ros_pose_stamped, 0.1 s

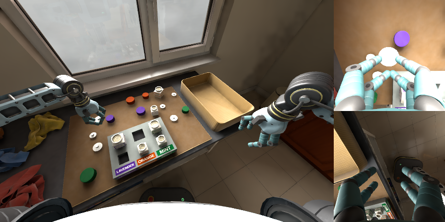R 324 -322 194, 0 0 -100, -100 -9 0, 53, tips 19 -35 131, 19 34 131, -19 34 131, -19 -34 131. L 455 354 104, 1 0 -100, 41 -91 0, 27, tips 19 20 131, 19 -23 131, -19 -4 131, -19 8 131. Base. Head 0 51. Camera 128 0 582, 63 0 -78, 0 -100 0
right_pose: {position: {x: 0.3237, y: -0.3216, z: 0.1936}, orientation: {x: -0.739, y: 0.674, z: 0.000, w: 0.000}}
right_gripper: {position: 0.0526}
right_thumb: {thumb_x: 0.0186, thumb_y: -0.0345, thumb_z: 0.1312}
right_index: {index_x: 0.0186, index_y: 0.0342, index_z: 0.1307}
right_middle: {middle_x: -0.0186, middle_y: 0.0343, middle_z: 0.1308}
right_ring: {ring_x: -0.0186, ring_y: -0.0343, ring_z: 0.1309}
left_pose: {position: {x: 0.4553, y: 0.3539, z: 0.1037}, orientation: {x: 0.978, y: 0.207, z: 0.003, w: 0.002}}
left_gripper: {position: 0.0269}
left_thumb: {thumb_x: 0.0186, thumb_y: 0.0201, thumb_z: 0.1309}
left_index: {index_x: 0.0186, index_y: -0.0230, index_z: 0.1310}
left_middle: {middle_x: -0.0186, middle_y: -0.0041, middle_z: 0.1305}
left_ring: {ring_x: -0.0186, ring_y: 0.0076, ring_z: 0.1306}
base: {forward: 0.0000, left: 0.0000, turn_left: 0.000}
head: {pan: -0.003, tilt: 0.888}

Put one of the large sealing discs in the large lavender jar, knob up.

right_gripper: {position: 0.0532}
right_index: {index_x: 0.0186, index_y: 0.0345, index_z: 0.1307}
right_middle: {middle_x: -0.0186, middle_y: 0.0352, middle_z: 0.1309}
right_ring: {ring_x: -0.0186, ring_y: -0.0351, ring_z: 0.1309}
left_pose: {position: {x: 0.4019, y: 0.2930, z: 0.1342}, orientation: {x: 0.978, y: 0.208, z: -0.003, w: 0.003}}
left_gripper: {position: 0.0120}
left_thumb: {thumb_x: 0.0185, thumb_y: 0.0133, thumb_z: 0.1290}
left_index: {index_x: 0.0186, index_y: -0.0121, index_z: 0.1281}
left_middle: {middle_x: -0.0186, middle_y: 0.0052, middle_z: 0.1259}
left_ring: {ring_x: -0.0186, ring_y: -0.0009, ring_z: 0.1267}
base: {forward: -0.0002, left: 0.0002, turn_left: 0.000}
